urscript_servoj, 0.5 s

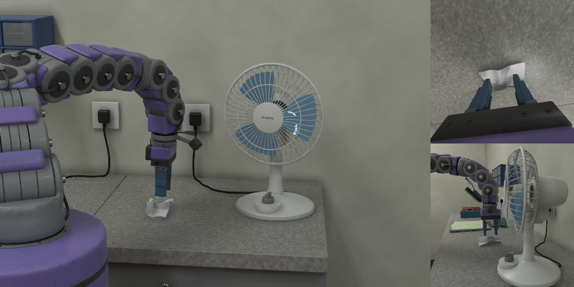R joints -48 24 30 5 -13 26 -115, 664 57 65, -1 4 -100, -96 -29 0, 46. Torso joints 144. Base. Camera -923 -821 638, 88 40 -24, 42 -91 0
servoj([-0.8333, 0.4231, 0.5233, 0.0930, -0.2275, 0.4587, -2.0085])
rq_move(129)
set_torso([0.144])
set_base([0.000, 0.000, 0.0000])

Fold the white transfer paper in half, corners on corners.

servoj([-0.8302, 0.4269, 0.5171, 0.1026, -0.2111, 0.4443, -1.9962])
rq_move(232)
set_base([0.000, 0.000, -0.0005])
